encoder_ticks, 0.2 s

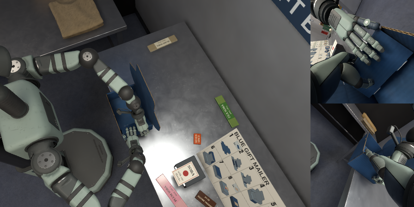R joints 77 72 85 115 40 -15 -124, 398 -203 852, 2 12 -99, 23 97 12, 21, tips 46 87 63, 22 120 82, 3 122 93, -15 121 82. L joints 93 -6 69 69 41 -12 -104, 479 -145 854, 13 12 -98, 5 99 13, 49, tips 12 -8 104, 18 -70 105, 3 -70 106, -10 -70 102. Torso joints 732. Base. Camera 338 -501 2097, 20 33 -92, 90 -43 4
2922,2863,3017,3351,2504,1877,642,21,46,87,63,22,120,82,3,122,93,-15,121,82,3105,1983,2839,2832,2512,1915,862,49,12,-8,104,18,-70,105,3,-70,106,-10,-70,102,732,0,0,2048

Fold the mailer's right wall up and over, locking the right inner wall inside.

2922,2862,3016,3351,2504,1879,643,23,46,88,63,22,120,82,3,126,88,-15,122,81,3080,1978,2820,2817,2488,1923,850,48,12,-9,104,18,-70,105,3,-69,106,-10,-70,102,732,0,0,2048
